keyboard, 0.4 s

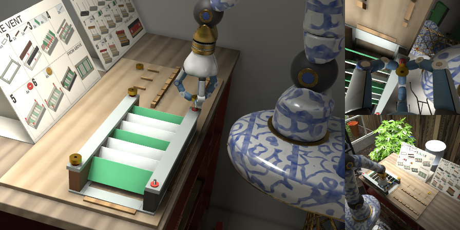R 119 602 1090, 0 100 0, 91 0 -42, 20, tips 0 -18 132, 15 8 131, -16 9 131. Camera 707, 5 51 86, 100 -9 0

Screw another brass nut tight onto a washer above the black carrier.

> f10 x15
